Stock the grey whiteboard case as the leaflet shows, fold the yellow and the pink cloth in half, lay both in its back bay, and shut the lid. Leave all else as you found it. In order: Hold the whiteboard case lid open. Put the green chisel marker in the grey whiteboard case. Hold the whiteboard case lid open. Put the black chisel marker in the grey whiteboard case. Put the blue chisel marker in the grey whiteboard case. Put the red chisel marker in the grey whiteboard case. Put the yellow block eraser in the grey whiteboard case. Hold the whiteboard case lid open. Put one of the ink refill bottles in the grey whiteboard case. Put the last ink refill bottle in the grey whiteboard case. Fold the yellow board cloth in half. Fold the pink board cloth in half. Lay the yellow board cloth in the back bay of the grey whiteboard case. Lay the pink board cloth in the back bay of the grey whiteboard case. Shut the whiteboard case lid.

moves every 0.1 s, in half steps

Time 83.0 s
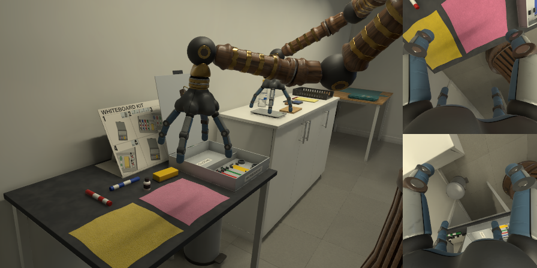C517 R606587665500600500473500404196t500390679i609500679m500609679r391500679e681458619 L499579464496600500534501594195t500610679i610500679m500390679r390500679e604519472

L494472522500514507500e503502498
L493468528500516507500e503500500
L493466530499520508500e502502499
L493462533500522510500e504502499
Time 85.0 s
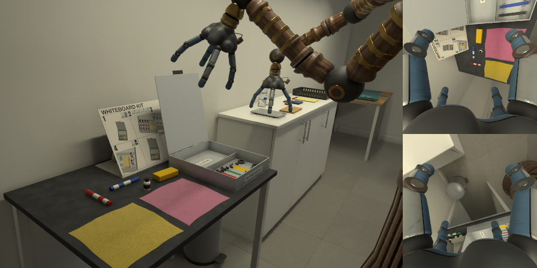C517 R606587665500600500473500404196t500390679i609500679m500609679r391500679e681458619 L505527521458588522591542504195t500610679i610500679m500390679r390500679e607527465

L550456562493550518500e491508489
L552462558493550520500e491510484
L546468550493548520500e484510479
L537474542495548519500e476510478
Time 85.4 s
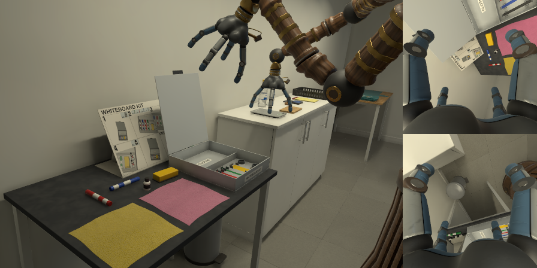C517 R606587665500600500473500404196t500390679i609500679m500609679r391500679e681458619 L515519535456584532578554469195t500610679i610500679m500390679r390500679e605529461

L522480529493546518500e468510474
L507488515495540516500e462510474
L494494505495534514500e463510471
L488498497497530512500e463508471
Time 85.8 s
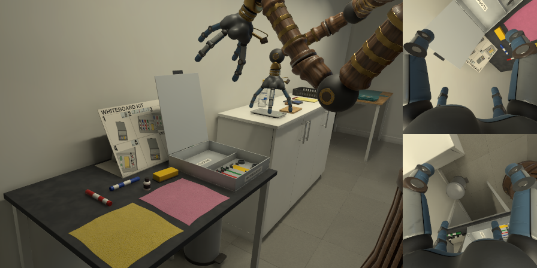C517 R606587665500600500473500404196t500390679i609500679m500609679r391500679e681458619 L517516540456580541557560444195t500610679i610500679m500390679r390500679e598532455

L484498492499528511500e463506468
L483504488497526510500e463508468
L482506486497524510500e466506468
L482508483497522510500e467506467
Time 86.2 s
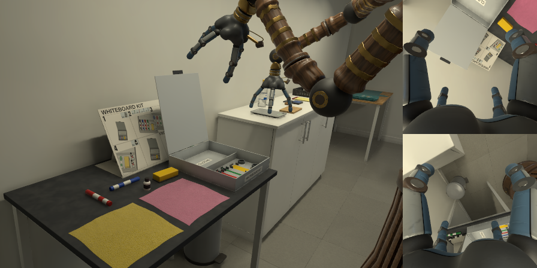C517 R606587665500600500473500404196t500390679i609500679m500609679r391500679e681458619 L514517539459578547540562433195t500610679i610500679m500390679r390500679e591534447

L481508482498522507500e469506466
L481512479498522507500e470506465
L483514478498522507500e472506463
L485516477499520506500e474506462
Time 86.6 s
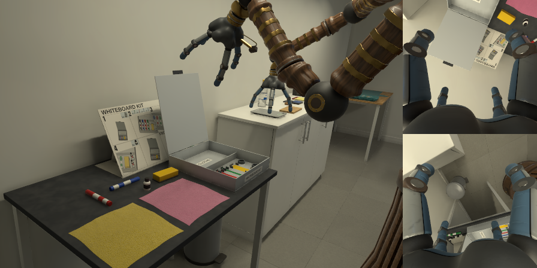C517 R606587665500600500473500404196t500390679i609500679m500609679r391500679e681458619 L510520536462577552524562426195t500610679i610500679m500390679r390500679e585536439

L487514477499520506500e475506464
L490514477499520506500e478504464
L494512479501520504500e476502465
L498506484501518502500e474500467
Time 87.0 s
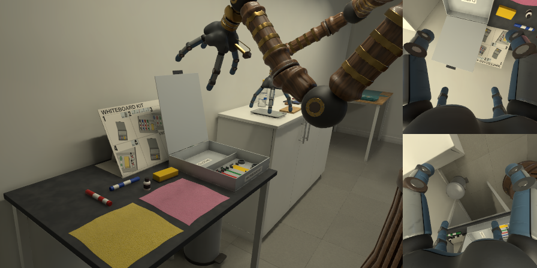C517 R606587665500600500473500404196t500390679i609500679m500609679r391500679e681458619 L507523532467576557510562423195t500610679i610500679m500390679r390500679e580538430

L503496490503518500500e471496472
L511484501504518499500e465490477
L524468515506516498500e453480481
L538452526507514492500e440470488
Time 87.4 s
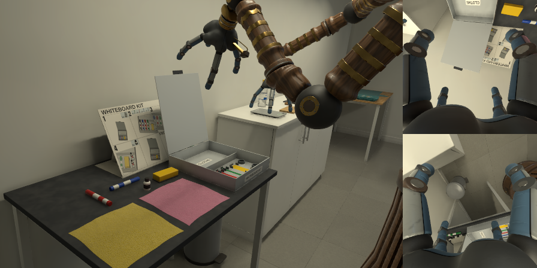C517 R606587665500600500473500404196t500390679i609500679m500609679r391500679e681458619 L510520533475574562500565424195t500610679i610500679m500390679r390500679e573536424

L548444534506512488500e432460494
L553446533503510485500e432454499
L553452527499506486500e434450500
L553460520497504487500e436448499
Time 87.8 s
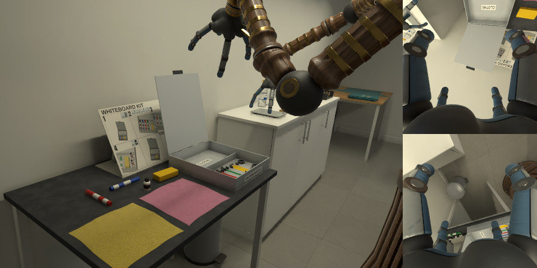C517 R606587665500600500473500404196t500390679i609500679m500609679r391500679e681458619 L521509540486575565502566425195t500610679i610500679m500390679r390500679e559527423

L550468512495504486500e440448498
L546478505492502486500e443448498
L544486499490500487500e446448496
L542494493489500489500e450448493
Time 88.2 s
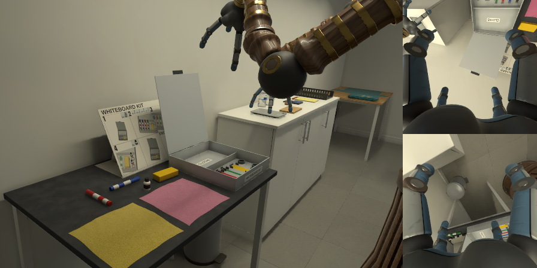C517 R606587665500600500473500404196t500390679i609500679m500609679r391500679e681458619 L531505542493579561507561421195t500610679i610500679m500390679r390500679e547517421

L537498486486498488500e451448492
L533504480484496489500e454446492
L527510477483494491500e457448490
L524514472483494491500e461448489
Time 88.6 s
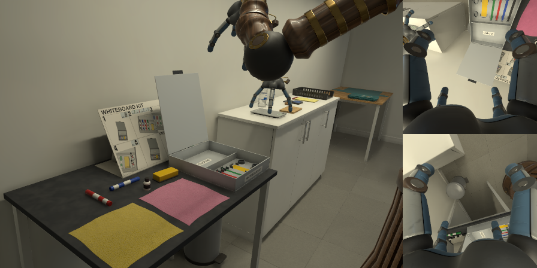C517 R606587665500600500473500404196t500390679i609500679m500609679r391500679e681458619 L538507539497586551514551415195t500610679i610500679m500390679r390500679e538507417

L518518468481492492500e463450488
L515520463481492492500e466452488
L512522463481492492500e470454487
L510522460480490493500e473456488
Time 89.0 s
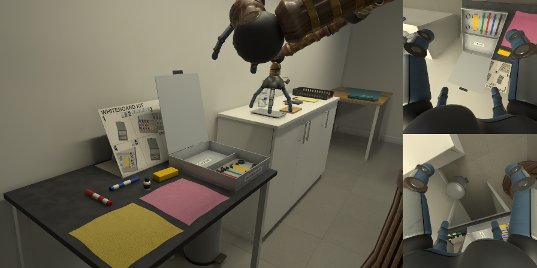C517 R606587665500600500473500404196t500390679i609500679m500609679r391500679e681458619 L541512531499592538523537410195t500610679i610500679m500390679r390500679e531497413

L508522458481488495500e474456489
L504522456481488495500e476460488
L500520457482490496500e479460489
L500520457482490496500e481464489
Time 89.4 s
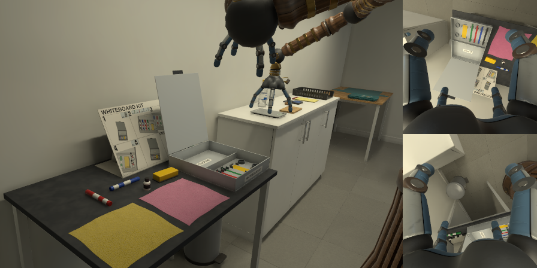C517 R606587665500600500473500404196t500390679i609500679m500609679r391500679e681458619 L542518522500597525532524408195t500610679i610500679m500390679r390500679e526489409

L500518457483490498500e484466489
L500518460485490497500e486468491
L498516461486490498500e487470493
L496514462486490498500e490474493
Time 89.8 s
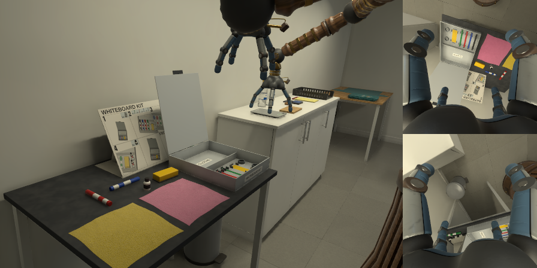C517 R606587665500600500473500404196t500390679i609500679m500609679r391500679e681458619 L541522514500599513540512409195t500610679i610500679m500390679r390500679e522482405

L496512465487490500500e491476494
L498510468489490499500e492478496
L500510470489492499500e492480496
L498506474492494499500e493482498
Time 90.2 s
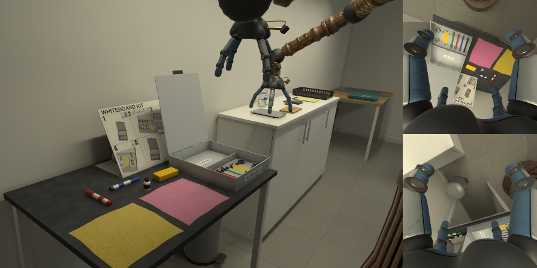C517 R606587665500600500473500404196t500390679i609500679m500609679r391500679e681458619 L540525507500600505546504411195t500610679i610500679m500390679r390500679e520478403

L497506477493496500500e496488498
L498504481494496499500e497490500
L500502487497496500500e498492504
L500502490497498500500e498494504
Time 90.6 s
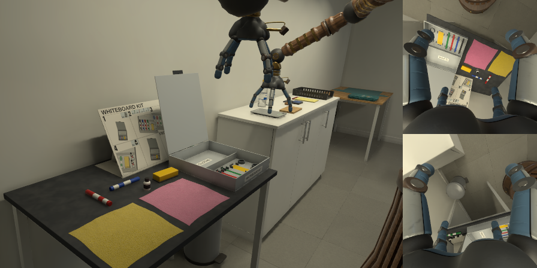C517 R606587665500600500473500404196t500390679i609500679m500609679r391500679e681458619 L539526503500600501549501413195t500610679i610500679m500390679r390500679e520476402

L502500493
hold
hold
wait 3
L504498495
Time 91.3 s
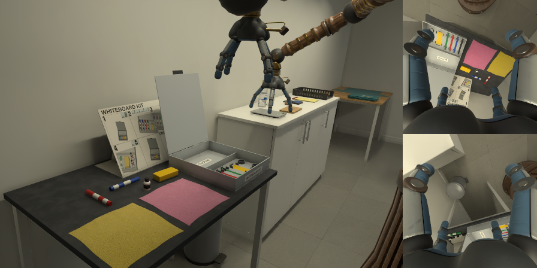C517 R606587665500600500473500404196t500390679i609500679m500609679r391500679e681458619 L539526503500600500549500413195t500610679i610500679m500390679r390500679e520475402

hold
L504498495
hold
L502498496
R502498496t500502500i498500500m500498500r502500500 L502500496t500498500i498500500m500502500r502500500
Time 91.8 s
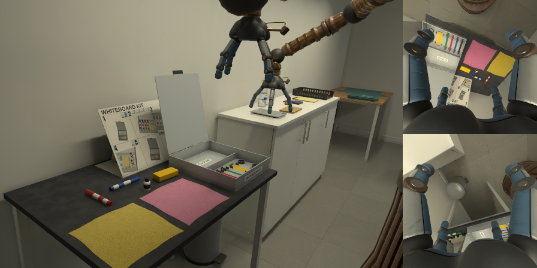C517 R606587665500600500473500404196t500390679i609500679m500609679r391500679e681458619 L540526502500600500549500413195t500610679i610500679m500390679r390500679e520475401

R503496480t500508500i493500500m500493500r507500500 L500510497t500492500i492500500m500508500r508500500e496486501
R504492459t500512500i488500500m500488500r512500500 L500522497501500502500t500488500i488500500m500512500r512500500e492472499
R504490436t500511500i489500500m500489500r511500500 L501526494t500489500i489500500m500511500r511500500e494480499
R504488416t500508500i489500500m500489500r511500500 L502522493t500492500i489500500m500511500r511500500e501502502
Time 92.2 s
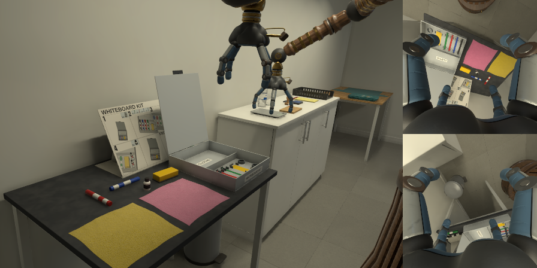C517 R606586655500600500473500404174t500403679i597500679m500597679r403500679e684456618 L540531502500600500549500413174t500597679i597500679m500403679r403500679e518472400

R503486402t500505500i489500500m500489500r511500500 L502514496t500495500i489500500m500511500r511500500
R505488398t500505500i489500500m500489500r511500500 Lt500495500i489500500m500511500r511500500
R504488404t500506500i489500500m500489500r511500500e513488497 L500500497500498500500t500494500i489500500m500511500r511500500
R504490409t500507500i489500500m500489500r511500500e507484500 Lt500493500i489500500m500511500r511500500
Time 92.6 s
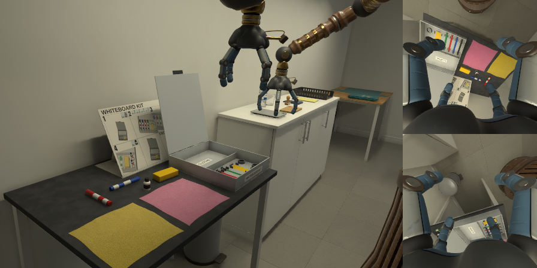C517 R607583634500600501473501404154t500410679i584500679m500584679r416500679e689451617 L539532502500600500550500413153t500590679i584500679m500416679r416500679e519473400

R502492428t500508500i489500500m500489500r511500500 Lt500492500i489500500m500511500r511500500
R502494450t500508500i489500500m500489500r511500500 L503498498t500492500i489500500m500511500r511500500
R502494473t500509500i489500500m500489500r511500500 Lt500491500i488500500m500512500r512500500
Rt500509500i489500500m500489500r511500500 Lt500491500i488500500m500512500r512500500
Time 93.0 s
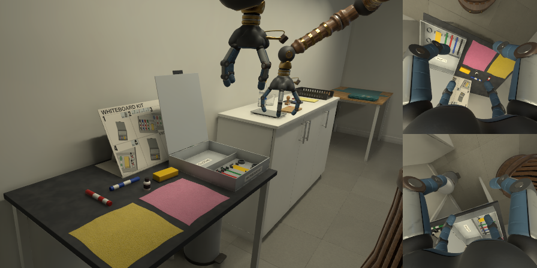C517 R607582625500600500473500404130t500421679i570500679m500570679r430500679e691449617 L540532502500600500550500413129t500579679i570500679m500430679r430500679e519473400

R502498496t500509500i488500500m500488500r512500500 Lt500491500i488500500m500512500r512500500
Rt500509500i488500500m500488500r512500500 Lt500491500i488500500m500512500r512500500
Rt500510500i488500500m500488500r512500500 Lt500490500i488500500m500512500r512500500
Rt500512500i487500500m500487500r513500500 Lt500488500i488500500m500512500r512500500
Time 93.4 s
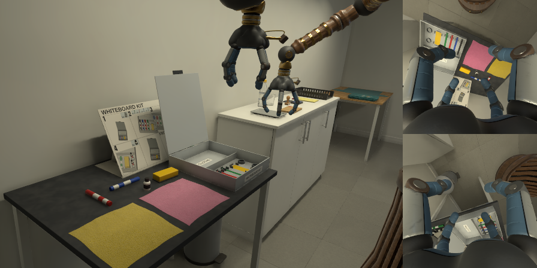C517 R607582625500600500473500404104t500433679i557500679m500557679r443500679e691449617 L540532502500600500550500413103t500567679i556500679m500444679r444500679e519473400

R502496496t500512500i487500500m500487500r513500500 Lt500488500i487500500m500513500r513500500
R501496494t500512500i494500500m500494500r506500500 Lt500488500i487500500m500513500r513500500
R502496496t500513500i494500500m500494500r506500500 Lt500487500i487500500m500513500r513500500
Rt500513500 Lt500487500i494500500m500506500r506500500
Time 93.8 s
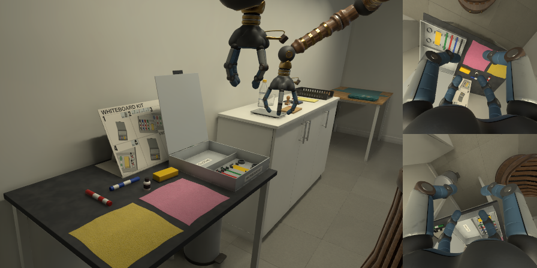C517 R607582625500600500473500404079t500449679i547500679m500547679r453500679e691449617 L540532502500600500550500413072t500551679i541500679m500459679r459500679e519473400

Rt500506498i487500497m500487497r513500497 Lt500487500i495500500m500505500r505500500
Rt500502500i499500500m500499500r501500500 Lt500496499i496500499m500504499r504500499
Rt500502500i501500500m500501500r499500500 Lt500498500i498500500m500502500r502500500
Lt500495500 B502501498
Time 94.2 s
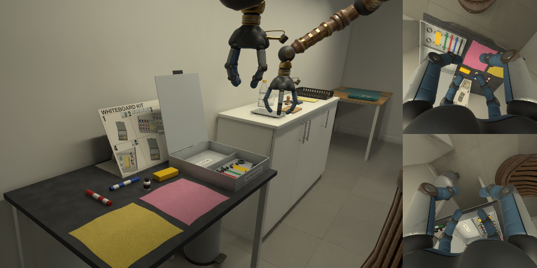C517 R607582625500600500473500404070t500454679i543500679m500543679r457500679e691449617 L540532502500600500550500413061t500543679i538500679m500462679r462500679e519473400

Rt500502500 Lt500489497i486500495m500514495r514500495 B508505494
Lt500499500i500500499m500500499r500500499 B515510489
Lt500499500i502500500m500498500r498500500 B522514484
B528518479
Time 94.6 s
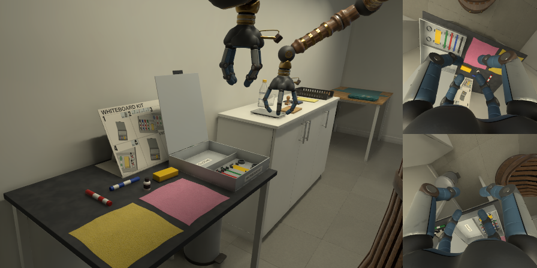C517 R606582624500600500470500405070t500455679i544500679m500544679r456500679e689449614 L534532505500600500547500412054t500538679i536500678m500465678r465500678e511473402

L496500495 B534521475
B538524471
R503498497 B542526468
B545528465
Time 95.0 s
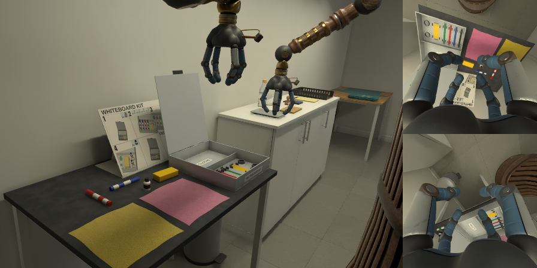C517 R602582623500600500461500408070t500455679i544500679m500544679r456500679e685449606 L520532510500600500538500408055t500537679i537500678m500463678r463500678e489473410

B547529464
B548530463
B549530463
B548529464
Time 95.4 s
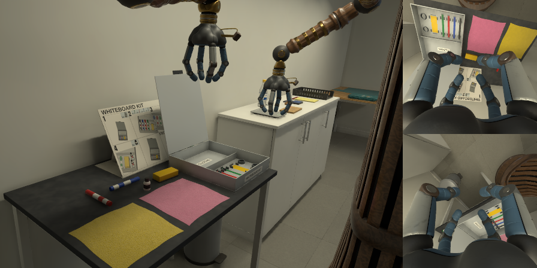C517 R599582622500600500451500413070t500455679i544500679m500544679r456500679e679449596 L504532519500600500528500404055t500537679i537500678m500463678r463500678e462473424

B545528466
B542526468
B538524471
B532521475
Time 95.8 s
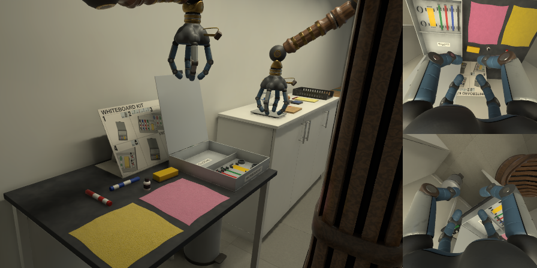C517 R595582622500600500443500418070t500455679i544500679m500544679r456500679e673449587 L491533529500600500519500402055t500537679i537500678m500463678r463500678e440473438

B526517480
B520513484
B514509489
B507505494
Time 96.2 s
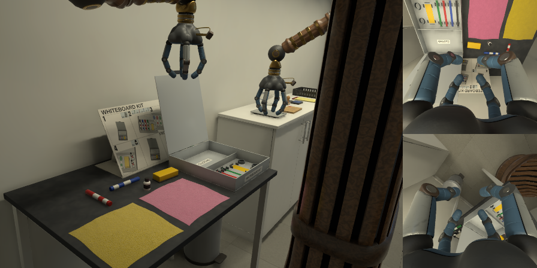C517 R594582622500600500440500420070t500455679i544500679m500544679r456500679e670449583 L486532533500600500514500401055t500537679i537500678m500463678r463500678e429473446

hold
hold
hold
hold
